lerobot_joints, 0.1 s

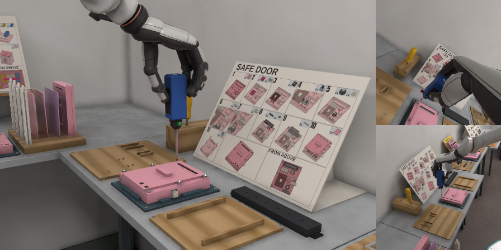R joints 69 3 116 35 19 -51, 337 -545 205, 13 -16 -98, 54 -82 21, 37, tips 25 37 177, 29 96 178, 5 95 177, -18 91 173, -40 94 155. Torso joints 425. Base. Camera -609 -557 362, 97 -2 -25, -2 -100 1
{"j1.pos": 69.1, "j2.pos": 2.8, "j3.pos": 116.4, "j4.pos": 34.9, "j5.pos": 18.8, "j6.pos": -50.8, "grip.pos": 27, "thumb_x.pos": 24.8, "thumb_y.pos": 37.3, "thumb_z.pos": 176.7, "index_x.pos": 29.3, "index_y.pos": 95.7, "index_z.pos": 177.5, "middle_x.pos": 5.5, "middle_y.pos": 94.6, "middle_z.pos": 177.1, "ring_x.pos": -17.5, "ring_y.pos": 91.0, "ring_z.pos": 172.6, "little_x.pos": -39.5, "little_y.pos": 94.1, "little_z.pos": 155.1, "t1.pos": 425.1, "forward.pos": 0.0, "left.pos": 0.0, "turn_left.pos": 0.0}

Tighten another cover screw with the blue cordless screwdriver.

{"j1.pos": 70.8, "j2.pos": 3.4, "j3.pos": 115.4, "j4.pos": 42.0, "j5.pos": 23.0, "j6.pos": -62.8, "grip.pos": 16, "thumb_x.pos": 24.9, "thumb_y.pos": 67.3, "thumb_z.pos": 167.7, "index_x.pos": 28.8, "index_y.pos": 79.3, "index_z.pos": 173.2, "middle_x.pos": 5.2, "middle_y.pos": 86.3, "middle_z.pos": 173.8, "ring_x.pos": -17.5, "ring_y.pos": 91.0, "ring_z.pos": 172.6, "little_x.pos": -39.4, "little_y.pos": 94.0, "little_z.pos": 155.0, "t1.pos": 425.2, "forward.pos": -0.1, "left.pos": 0.0, "turn_left.pos": 0.0}
